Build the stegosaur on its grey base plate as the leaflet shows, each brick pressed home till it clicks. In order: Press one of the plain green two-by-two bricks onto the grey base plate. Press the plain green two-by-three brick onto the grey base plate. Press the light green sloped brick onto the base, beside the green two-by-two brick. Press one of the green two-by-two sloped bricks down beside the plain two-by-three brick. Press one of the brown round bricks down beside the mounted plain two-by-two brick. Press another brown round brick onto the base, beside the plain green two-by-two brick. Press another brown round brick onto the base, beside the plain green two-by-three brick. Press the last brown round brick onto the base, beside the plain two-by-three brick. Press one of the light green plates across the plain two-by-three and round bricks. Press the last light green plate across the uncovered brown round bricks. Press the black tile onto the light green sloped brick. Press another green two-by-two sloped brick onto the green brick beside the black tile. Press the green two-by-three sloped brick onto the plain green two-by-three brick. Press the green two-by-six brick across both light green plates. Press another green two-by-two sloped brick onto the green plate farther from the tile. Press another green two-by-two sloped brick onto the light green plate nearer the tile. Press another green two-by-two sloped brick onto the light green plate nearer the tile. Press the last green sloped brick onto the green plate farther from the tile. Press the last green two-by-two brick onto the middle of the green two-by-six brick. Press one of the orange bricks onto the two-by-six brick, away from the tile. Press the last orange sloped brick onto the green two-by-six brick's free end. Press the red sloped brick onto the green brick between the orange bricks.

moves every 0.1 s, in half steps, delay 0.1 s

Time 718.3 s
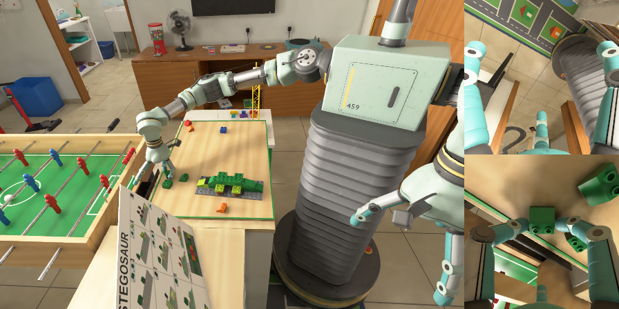C539 R419669435500600500509500400094t500474647i523513647m402557626e471598476 L564591305500600500416500555142t500582647i571459647m429459647e631542312

Rt500504499i497498500
Rt500506497i495498499
Rt500507496i494497498
Rt500507496i493495497
Rt500505498i493492497
Rt500503500i494490496
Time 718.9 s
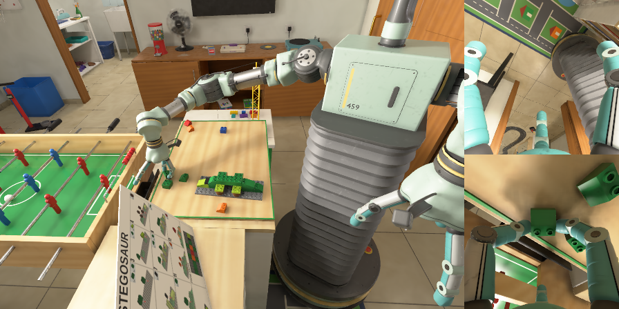C539 R419668435500600500509500400092t500478645i521515647m402557626e471598476 L564591305500600500416500555142t500582647i571459647m429459647e631542312

hold
hold
R497492497
R497480497
R497466497
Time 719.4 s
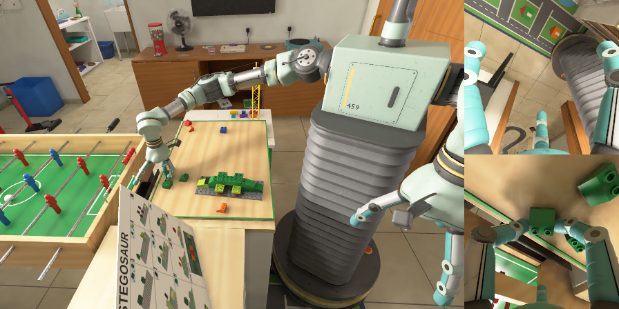C539 R419668435500600500509500400092t500475646i521513646m402557626e471598476 L564591305500600500416500555142t500582647i571459647m429459647e631542312

R500458497
R500460497
R497468497
R497484497
R498494496
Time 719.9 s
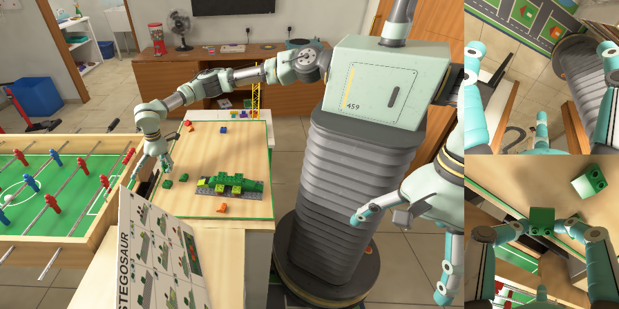C539 R419660435500600500509500400092t500475647i521513646m402557626e470594478 L564591305500600500416500555142t500582647i571459647m429459647e631542312

hold
hold
hold
R505500494500486500500
R514498491500470500500
R524496489500452500500
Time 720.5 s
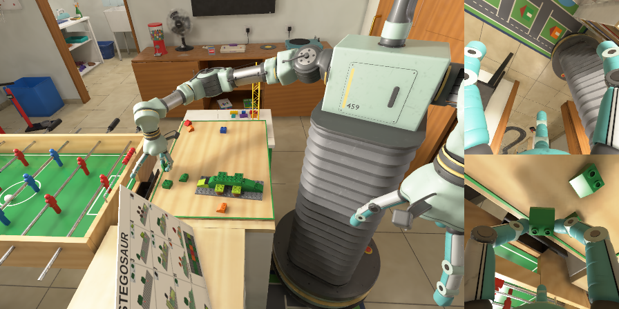C539 R419659435500600500511500401092t500475647i521513646m402557626e470593478 L564591305500600500416500555142t500582647i571459647m429459647e631542312

R529494486500442500500
R535494483500430500500
R540494480501420499500
R545494479501412499500
R547492479501410499500
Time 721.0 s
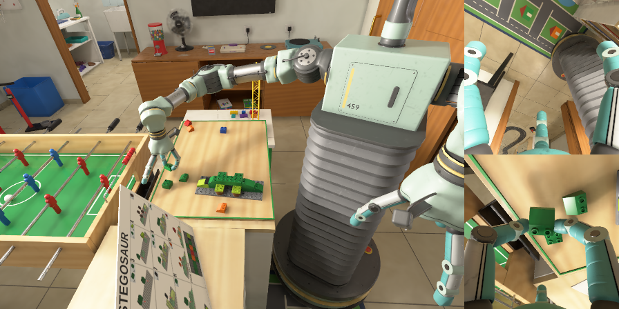C539 R426658433500600500553500415092t500475647i521513646m402557626e471591482 L564591305500600500416500555142t500582647i571459647m429459647e631542312

R546492480500410500500
R546490480500410500500
R546492480499408499500
R547492479500408497500
R546492480501408499500
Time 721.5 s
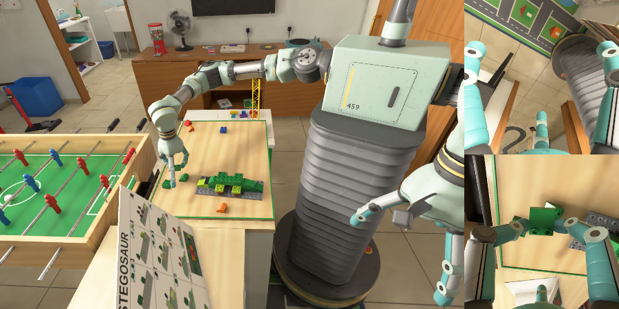C539 R436655429500600500594500467092t500475647i521513646m402557626e471588485 L564591305500600500416500554142t500582647i571459647m429459647e631542312

R546490477500410500500
R546490477500410500500
R547492479499410499500
R547492479500408497500
R546492480501408499500
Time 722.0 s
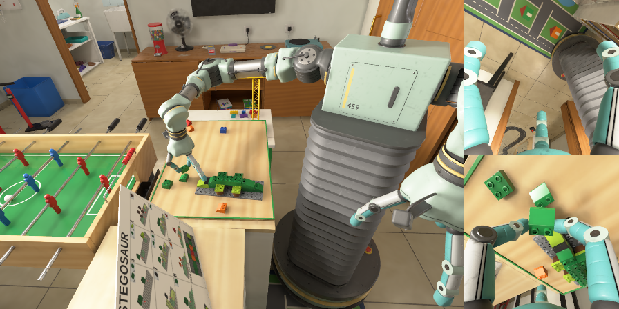C539 R446653425500600500594500533092t500475647i521513646m402557626e471586486 L564591305500600500416500555142t500582647i571459647m429459647e631542312

R545492479500408500500
R545492479500410500500
R547492479500410500500
R547492479500410500500
R547492479499408499500
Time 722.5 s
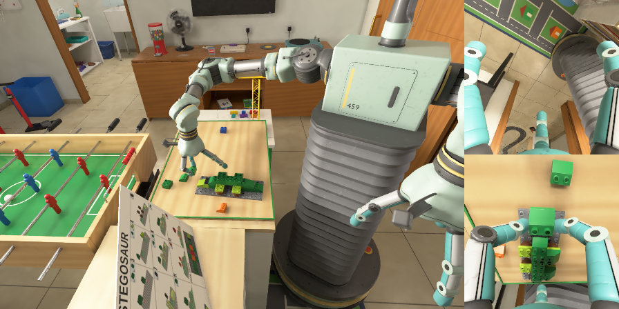C539 R456651421500600500552500585092t500475647i521513646m402557626e471585486 L564591305500600500416500555142t500582647i571459647m429459647e631542312

R547492479500408497500
R547492479501408499500
R547492479500408500500
R547492479500408500500
R547496479500410500500
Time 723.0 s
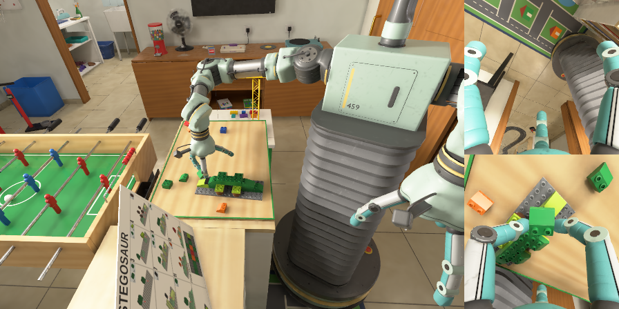C539 R468649417500600500480500598092t500475647i521513646m402557626e470586483 L564591305500600500416500555142t500582647i571459647m429459647e631542312

R545502479500414500500
R539508482500420500500
R529514486501432499500
R521520489501446499500
R510526493500464500500
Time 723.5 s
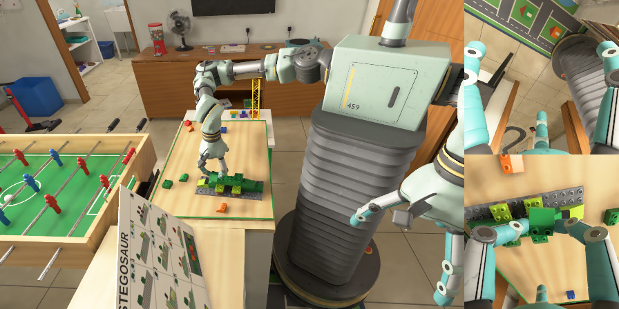C539 R476650414500600501428500570092t500475647i521513646m402557626e470587480 L564591305500600500416500555142t500582647i571459647m429459647e631542312

R503528494
R500520497500492500500
R500512497
hold
hold
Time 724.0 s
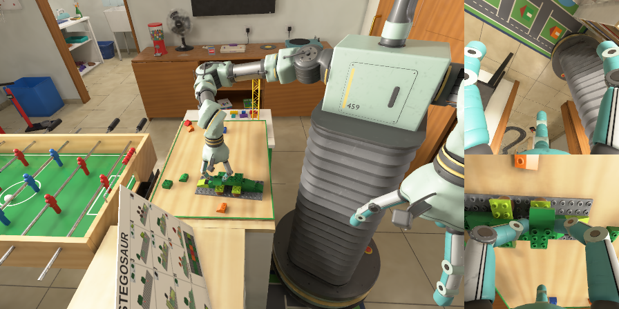C539 R477653413500600501420500560092t500475647i521513646m402557626e470588480 L564591305500600500416500555142t500582647i571459647m429459647e631542312

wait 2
R500504494500498500500
R501514496
R501524496
R501528499
R499526499
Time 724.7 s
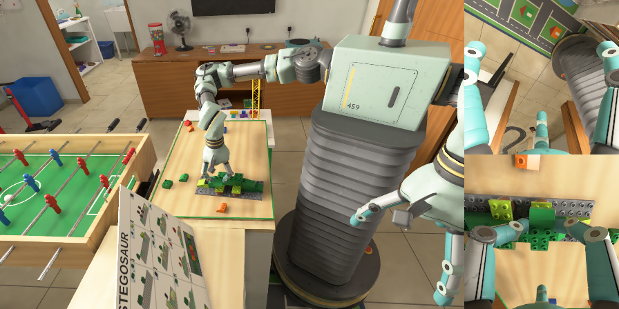C539 R477656413500600501420500560092t500475647i521513646m402557626e470589479 L564591305500600500416500555142t500582647i571459647m429459647e631542312

R500518500
R500514500
R500508500
R500508500
hold
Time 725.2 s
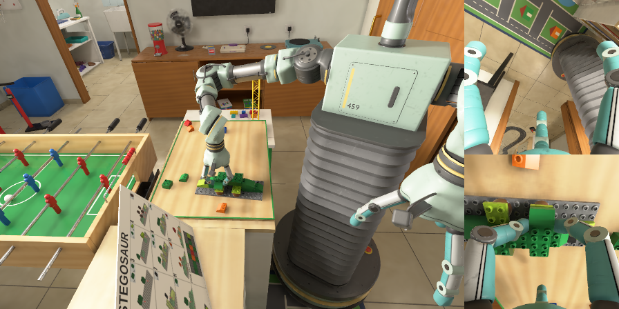C539 R477659414500600500420500560092t500475647i521513646m402557626e470590480 L564591305500600500416500555142t500582647i571459647m429459647e631542312

R500508497
R500508497
R503508497
R503506497
R503506497
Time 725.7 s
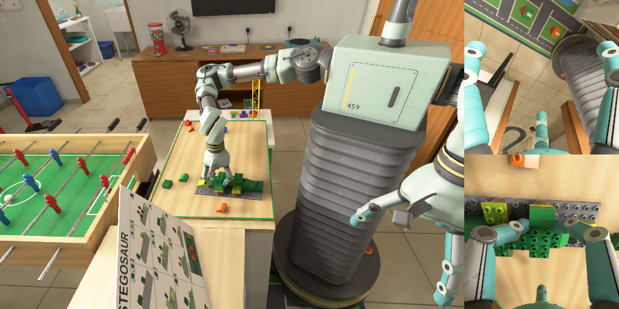C539 R477660414500600500420500560092t500475646i521513646m402557626e470590480 L564591305500600500416500555142t500582647i571459647m429459647e631542312

hold
R500506497
hold
R500506497
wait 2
Rt500486500i510505500
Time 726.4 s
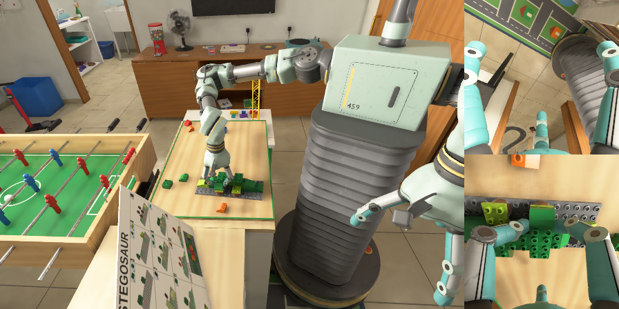C539 R477660414500600500420500560092t500475646i521513646m402557626e470590480 L564591305500600500416500555142t500582647i571459647m429459647e631542312

Rt500486499i508505499
Rt500487498i508505498
Rt500497500i506504500
Rt500503501i502501501
hold
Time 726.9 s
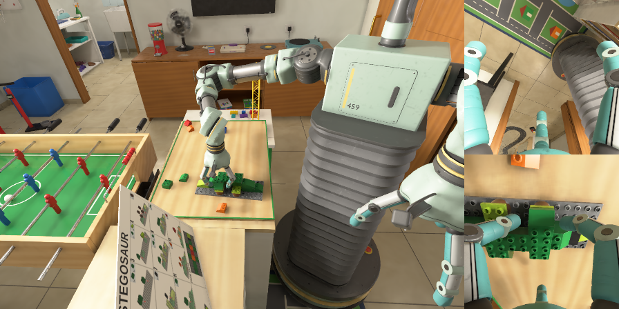C539 R478660414500600500420500560108t500462646i531519645m402557626e470591480 L564591305500600500416500555142t500582647i571459647m429459647e631542312

Rt500504501i499499501
Ri499499501
Rt500501500
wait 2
R500490497
R500478497
R500468494
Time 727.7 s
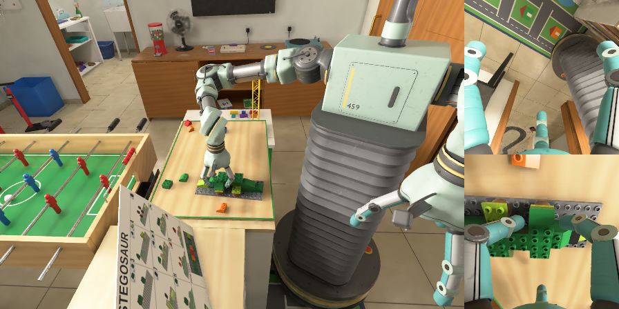C539 R478659414500600500420500560105t500466646i530517647m402557626e470590480 L564591305500600500416500555142t500582647i571459647m429459647e631542312

R500466492
R498474487
R498484484500500500500
R498494484
hold
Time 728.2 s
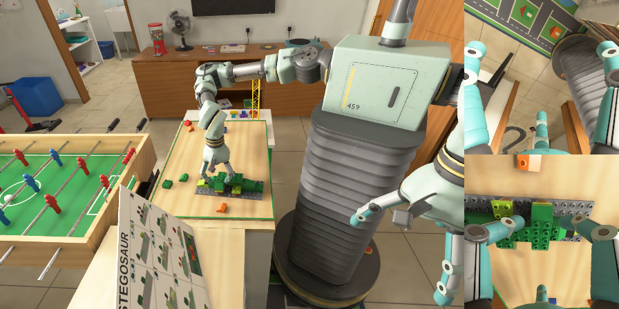C539 R477653412500600500420500559105t500466646i530517647m402557626e470589479 L564591305500600500416500555142t500582647i571459647m429459647e631542312

R500502494
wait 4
R500504497
hold
hold
hold
Rt500510500i492495500
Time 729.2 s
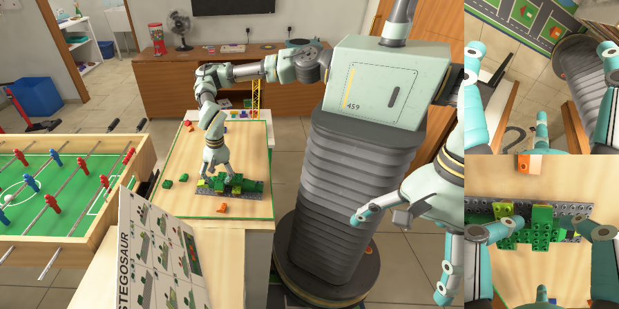C539 R478654412500600500420500559105t500466646i530517647m402557626e470589478 L564591305500600500416500555142t500582647i571459647m429459647e631542312

Rt500507504i493496502
Rt500508504i493496502
Rt500512501i493496501
Rt500517497i492495501
Rt500514497i491495500
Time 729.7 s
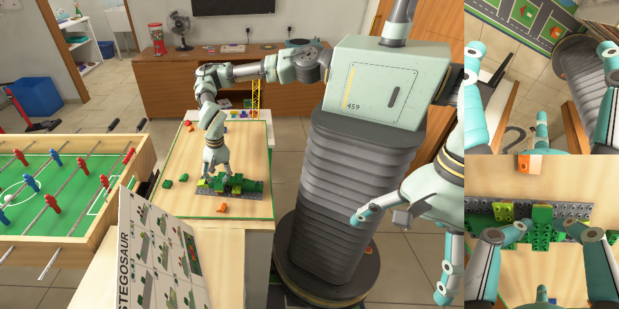C539 R478654412500600500420500559088t500481650i520512649m402557626e470589478 L564591305500600500416500555142t500582647i571459647m429459647e631542312

Rt500508498i490494498
Ri491494497
hold
hold
R500506497
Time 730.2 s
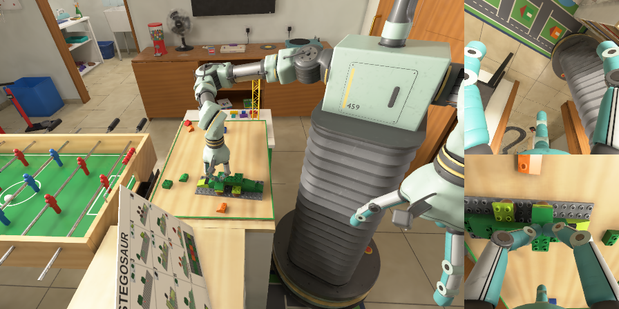C539 R478654412500600500420500559071t500492647i508504647m402557626e470589478 L564591305500600500416500555142t500582647i571459647m429459647e631542312

R501512499
R501520499
R500526497
R500530497i499500500
R500536497i499499500
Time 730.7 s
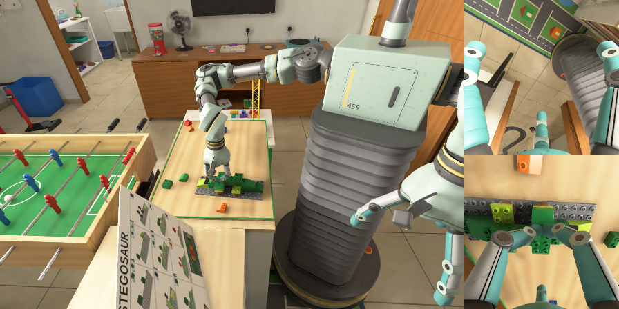C539 R478656412500600500420500559070t500493646i507505646m402557626e470590478 L564591305500600500416500555142t500582647i571459647m429459647e631542312

R500534497500500500500t500498500i499498501
Rt500496501
Rt500495503i500495502
Rt500494504i502494502
Rt500494505i503493502
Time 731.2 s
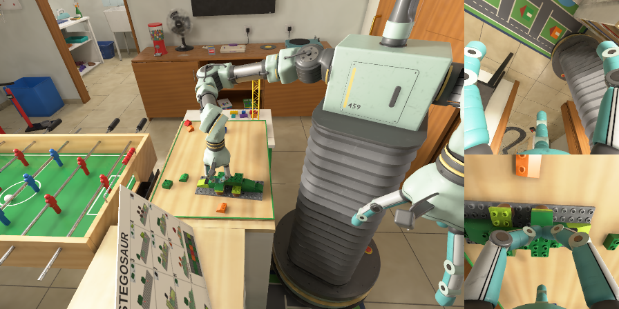C539 R477656411499600499420500560068t500493646i504504646m402557626e470590478 L565591305500600500416500555142t500582647i571459647m429459647e631542312

R503532500
R501526501
R501522501t500499500i505499500
R501512501t500499499i507499500
R501500501t500499498 L496502496
R501488501i503499501
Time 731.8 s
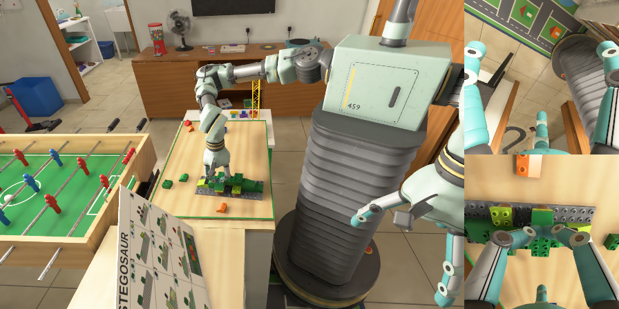C539 R478656411500600499420500560070t500493645i507505645m402557626e470590478 L564591305500600500416500555142t500582647i571459647m429459647e631542312

R501478501t500499500i501499502
R501478499t500500502
Ri498500500
hold
hold
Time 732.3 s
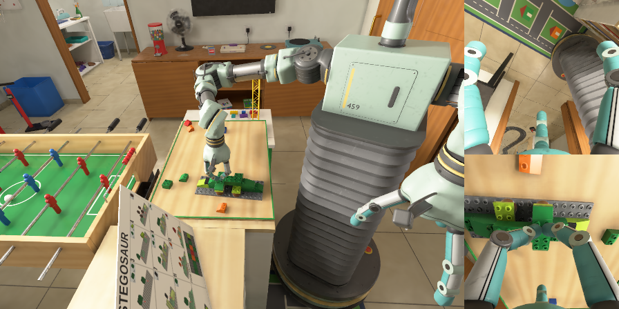C539 R478653412500600499420500559071t500492647i508504647m402557626e470589479 L564591305500600500416500555142t500582647i571459647m429459647e631542312

hold
hold
Rt500491498i507504499
hold
Rt500489499i507504499
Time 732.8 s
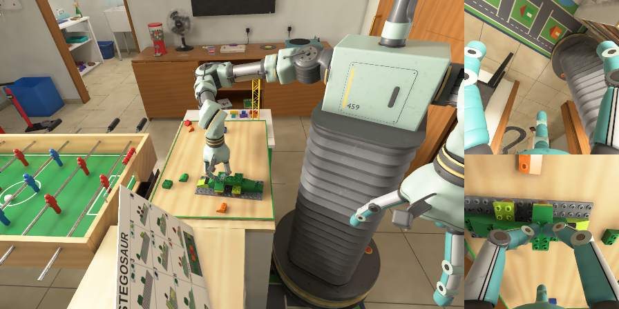C539 R478653412500600500420500559078t500485645i512507646m402557626e470589479 L564591305500600500416500555142t500582647i571459647m429459647e631542312

Rt500484501i508505499
Rt500483502i509505500
Ri510506501
Ri511506501
hold
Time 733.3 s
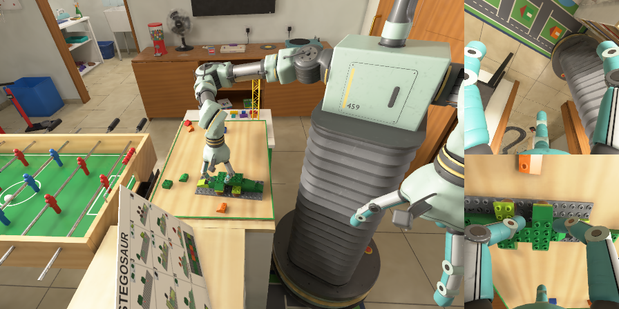C539 R478653412500600500420500559099t500467647i523513646m402557626e470589479 L564591305500600500416500555142t500582647i571459647m429459647e631542312

hold
R492504500503510500500
R482504505503524500500
R468506514506542500500
R458508518507554498500
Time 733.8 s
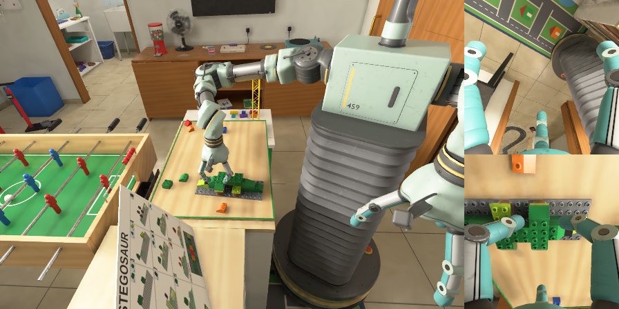C539 R475653413500600501427499568105t500466647i530517646m402557626e470588479 L564591305500600500416500555142t500582647i571459647m429459647e631542312

R448510523510566495500
R443510526510574495500
R439510527508580494500
R437510529508580494500
R437510529508580491500
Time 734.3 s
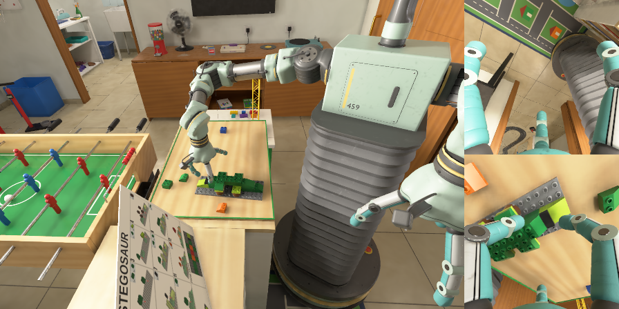C539 R463655419506600506472496596105t500466647i530517646m402557626e470588482 L564591305500600500416500555142t500582647i571459647m429459647e631542312

R437508529508580491500
R439510530507580490500
R440510529505580491500
R441512527503576491500
R443512526503574491500
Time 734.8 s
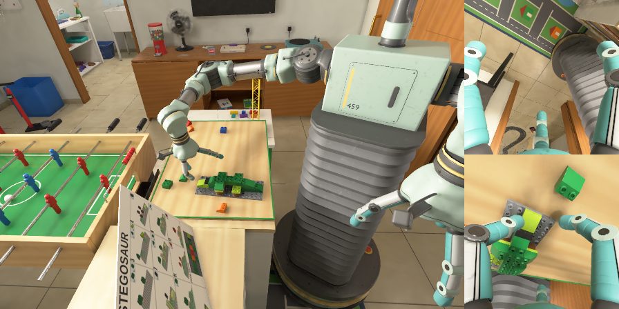C539 R451657426517598503531492595105t500466647i530517646m402557626e471588483 L564591305500600500416500555142t500582647i571459647m429459647e631542312

R451516523501564493500
R461518518501554493500
R476520511500540494500
R486518503500526497500
R493512499500514500500
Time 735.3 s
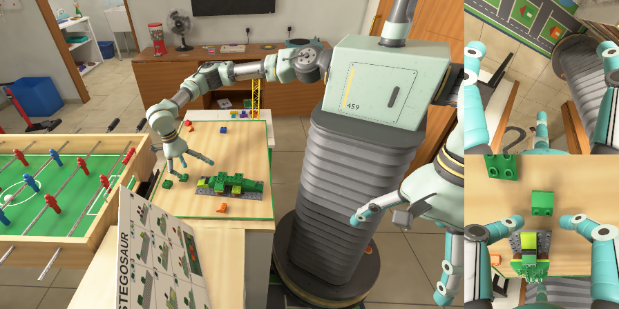C539 R444660430522597496563489577105t500466647i530517646m402557626e471589484 L564591305500600500416500555142t500582647i571459647m429459647e631542312

R497506497500506500500
hold
hold
R497502497
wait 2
R498512496
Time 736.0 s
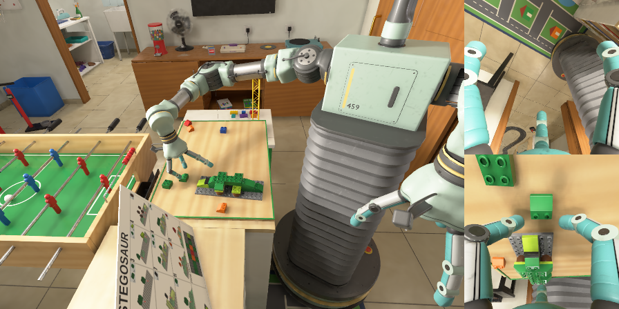C539 R443661430522597495565489575105t500466647i530517646m402557626e471589484 L564591305500600500416500554142t500582647i571459647m429459647e631542311

R497522497
R497532497
R497536497
R497534497
R497526497
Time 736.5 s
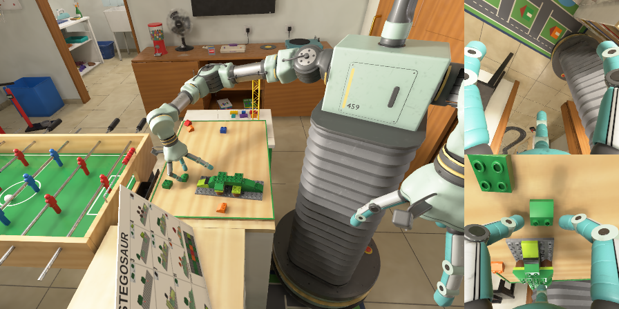C539 R443665430522597495565489575105t500466647i530517646m402557626e471591483 L564591305500600500416500555142t500582647i571459647m429459647e631542312

R497516497
hold
R500504497
hold
hold
hold
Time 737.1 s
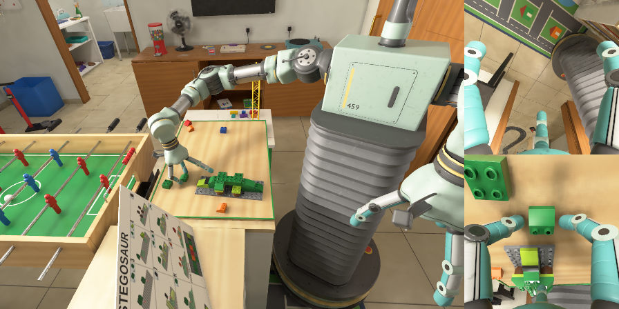C539 R443668430522597495565489575105t500466647i530517646m402557626e471593482 L564591305500600500416500555142t500582647i571459647m429459647e631542312

hold
hold
R497502497
hold
hold
hold
Rt500509500i492495500
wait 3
Rt500504499i497499500
Rt500507497i495498500
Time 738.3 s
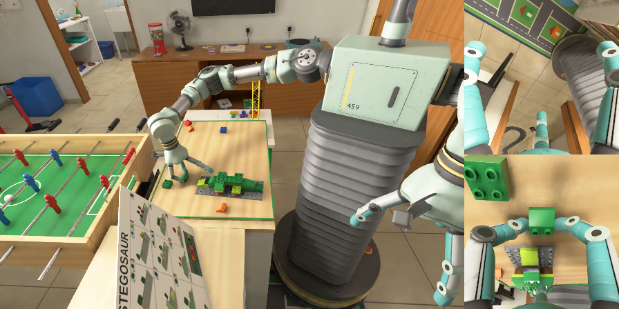C539 R443668430522597495565489575094t500474647i523513647m402557626e471593482 L564591305500600500416500555142t500582647i571459647m429459647e631542312

Rt500508496i494497499
Rt500507496i494495498
Ri494492497
Rt500503499i494489496
hold
